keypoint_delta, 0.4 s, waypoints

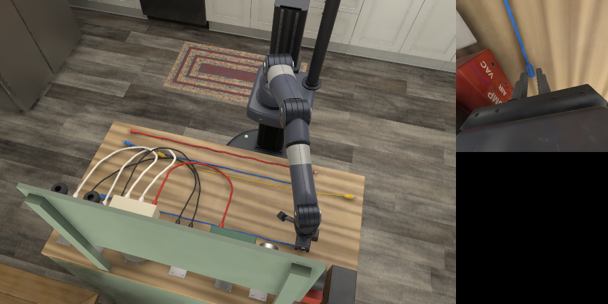R 248 1250 423, 9 100 -4, 25 2 97, 21. Base. Camera 1288, -1 84 54, 100 1 0

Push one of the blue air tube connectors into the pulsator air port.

R499518497506500501506499501 B500501500
